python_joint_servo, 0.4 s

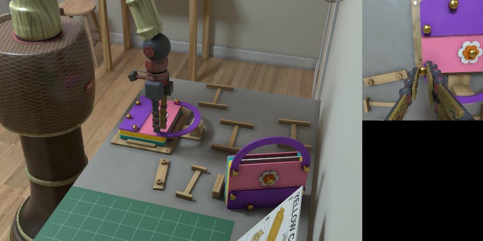R joints 17 23 44 92 -1 22 -15, 513 -146 99, -1 0 -100, 1 100 0, 15. Torso joints 357. Base. Camera 926 -1307 973, -23 79 -57, 96 28 0
arm.servo_j([0.294, 0.398, 0.760, 1.599, -0.016, 0.390, -0.268])
arm.gripper.move(0.015)
torso.move(0.357)
base.move(0.000, 0.000, 0.000)

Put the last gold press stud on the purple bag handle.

arm.servo_j([0.274, 0.393, 0.759, 1.604, 0.005, 0.394, -0.268])
arm.gripper.move(0.000)
